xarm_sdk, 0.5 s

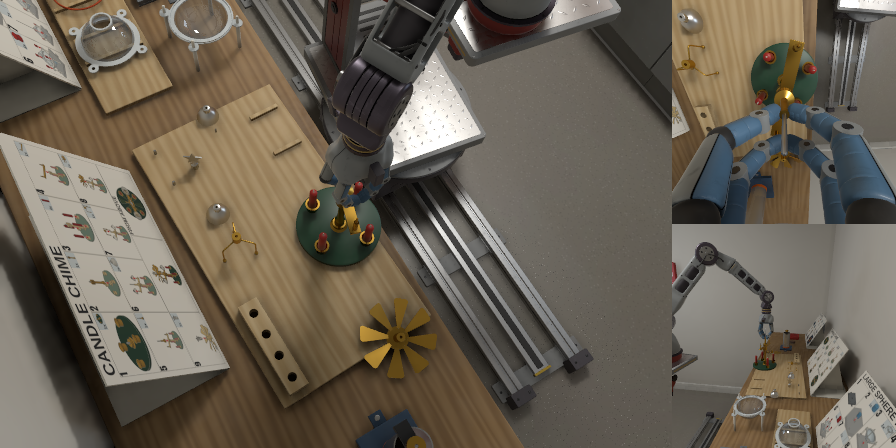R 540 -479 209, 1 0 -100, -9 100 0, 4, tips 18 -9 146, 18 11 146, -18 5 146, -18 -5 145. Base. Camera 928 -747 1143, -34 22 -92, 39 92 7
arm.set_servo_cartesian([539.6, -478.6, 208.6, -179.8, 0.3, -174.8])
arm.set_gripper_position(27)
arm.move_thumb(18.2, -9.1, 146.2)
arm.move_index(18.4, 10.9, 146.0)
arm.move_middle(-18.4, 5.1, 145.5)
arm.move_ring(-18.4, -5.1, 145.4)
base.move(0.0, 0.0, 0.0)

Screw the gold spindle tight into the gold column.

arm.set_servo_cartesian([531.3, -495.2, 208.5, -180.1, 0.3, -237.9])
arm.set_gripper_position(0)
arm.move_thumb(18.6, 6.7, 138.5)
arm.move_index(18.4, -11.7, 135.1)
arm.move_middle(-18.4, -15.7, 133.9)
arm.move_ring(-18.4, 14.3, 134.0)
base.move(-0.1, 0.0, 0.0)
